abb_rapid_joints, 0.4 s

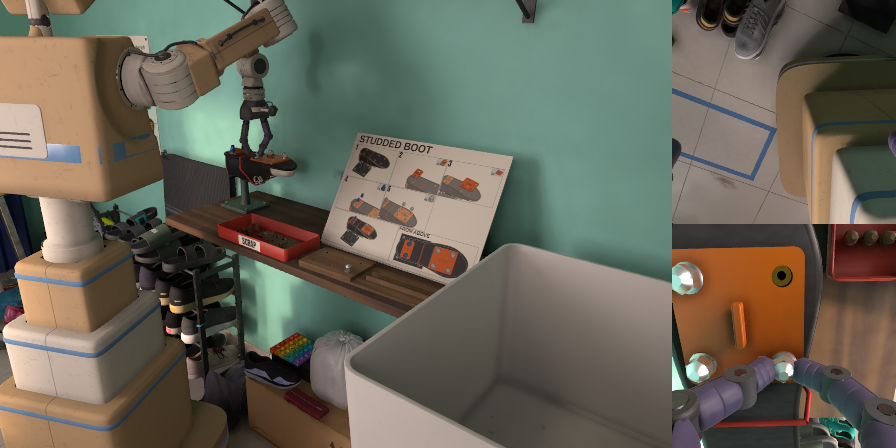R joints 119 29 -121 91 -72 24 -1, 437 -274 941, 0 0 -100, -87 49 0, 8, tips 0 -13 145, 0 12 146. L joints 3 17 -36 120 35 -115 94, 272 218 727, 0 0 -100, 0 -100 0, 126, tips 0 75 146, 0 -74 147. Torso joints 461. Base. Camera -911 -860 1269, 91 24 -35, 25 -97 0
T_ROB_R: MoveAbsJ [119.4,28.7,-120.9,91.1,-72.5,23.7,-1.1], vmax, fine, tool0;
T_ROB_R: g_MoveTo 7.8;
T_ROB_R: Set_thumb [0.0,-12.7,144.8];
T_ROB_R: Set_index [0.0,11.7,145.7];
T_ROB_L: MoveAbsJ [2.9,16.6,-35.6,119.7,35.3,-114.8,93.8], vmax, fine, tool0;
T_ROB_L: g_MoveTo 126.1;
T_ROB_L: Set_thumb [0.0,74.6,146.0];
T_ROB_L: Set_index [0.0,-74.1,146.5];
Set_torso [461.1];
Set_base [0.0,0.0,0.0];

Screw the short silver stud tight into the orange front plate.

T_ROB_R: MoveAbsJ [119.5,29.0,-120.6,91.8,-72.6,23.2,53.3], vmax, fine, tool0;
T_ROB_R: g_MoveTo 0.0;
T_ROB_R: Set_thumb [0.0,4.4,136.6];
T_ROB_R: Set_index [0.0,-14.1,131.9];
T_ROB_L: MoveAbsJ [2.9,16.7,-35.7,119.8,35.4,-114.8,93.9], vmax, fine, tool0;
